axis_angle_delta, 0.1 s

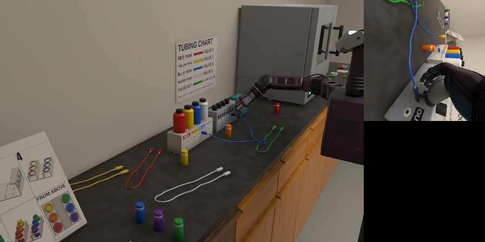R 609 -313 77, 64 -6 -76, 0 100 -8, 27, tips 13 20 104, 20 59 105, 5 59 105, -9 34 55, -19 33 49. Base. Camera -92 1265 653, 52 -78 -35, -83 -56 1

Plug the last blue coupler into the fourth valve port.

position: -0.4 0.0 0.8; rotation: 0.32 0.82 0.48 0.1; gripper: 2.6; thumb: 0.0 0.0 0.0; index: 0.0 -0.1 0.0; middle: 0.0 0.0 0.0; ring: 0.0 0.0 0.0; little: 0.0 0.0 0.0
base: 0.0 0.0 0.0
